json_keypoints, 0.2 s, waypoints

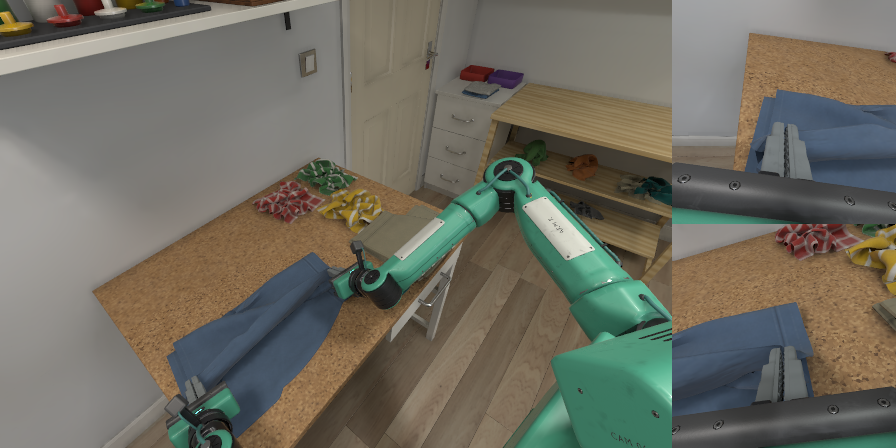R 662 -96 857, 87 1 -50, 1 -100 -1, 3. L 592 317 883, 93 0 -38, 1 -100 1, 2. Base. Camera 170 239 1555, 61 -44 -66, -61 -79 -4
{"right": {"points": [558.4, -97.9, 917.1, 662.3, -84.8, 857.6, 662.6, -107.6, 857.4]}, "left": {"points": [480.4, 316.5, 927.8, 591.6, 305.8, 882.7, 591.5, 328.1, 882.6]}, "base": [0.0, 0.0, 0.000]}

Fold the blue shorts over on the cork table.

{"right": {"points": [550.5, -96.7, 906.1, 653.0, -84.3, 843.9, 653.1, -108.3, 843.8]}, "left": {"points": [466.9, 317.2, 913.6, 574.7, 306.3, 860.7, 574.5, 330.2, 860.6]}, "base": [-0.1, 0.0, 0.000]}
